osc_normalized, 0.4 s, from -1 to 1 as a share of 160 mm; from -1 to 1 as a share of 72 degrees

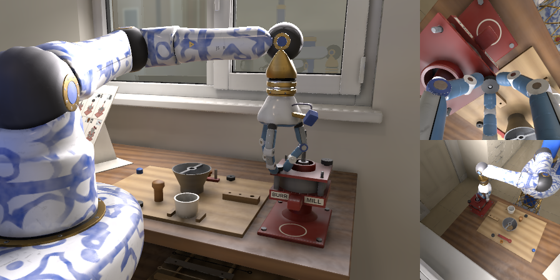R 458 -224 133, 0 0 -100, -37 93 0, 21, tips 0 -18 146, 16 9 146, -16 9 146. Camera -244 -387 352, 89 41 -23, 42 -91 0

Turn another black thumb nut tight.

[0.002, 0.000, 0.008, -0.042, -0.033, 0.302, 0.62, 0.000, -0.025, -0.004, 0.021, 0.007, -0.001, -0.020, 0.014, -0.002]
